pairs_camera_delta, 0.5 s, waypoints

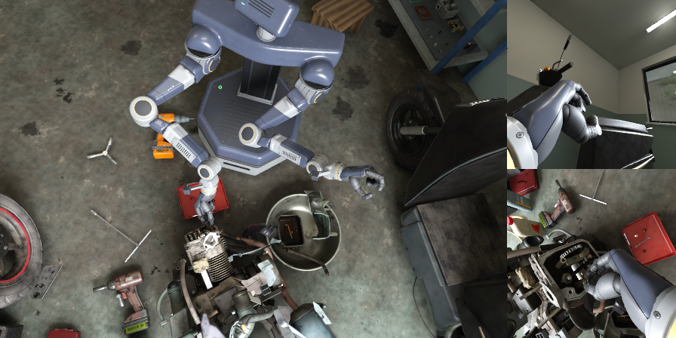R -171 209 1286, 34 93 14, -65 13 75, 5, tips 15 36 125, 24 57 125, 5 55 124, -10 43 56, -22 42 51. L 399 82 1060, 57 77 -27, -50 59 63, 12, tips 18 -28 106, 17 -66 108, 6 -43 74, -10 -40 66, -22 -39 60. Base. Camera 1641, 11 -37 -92

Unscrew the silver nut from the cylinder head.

R: position x=+0 y=+1 z=+0 rotation rx=+0.0 ry=+0.7 rz=+0.3 grip=+9 thumb thumb_x=+0 thumb_y=-4 thumb_z=+0 index index_x=+0 index_y=+4 index_z=+0 middle middle_x=+0 middle_y=+5 middle_z=+0 ring ring_x=+0 ring_y=-1 ring_z=+0 little little_x=+1 little_y=-1 little_z=+1 | L: position x=+0 y=+0 z=+0 grip=+1 thumb thumb_x=+0 thumb_y=+0 thumb_z=+0 index index_x=+0 index_y=+0 index_z=+0 middle middle_x=+0 middle_y=-1 middle_z=-1 ring ring_x=+0 ring_y=+0 ring_z=+0 little little_x=+0 little_y=+0 little_z=+0 | base forward=+0 left=+0 turn_left=+0.0
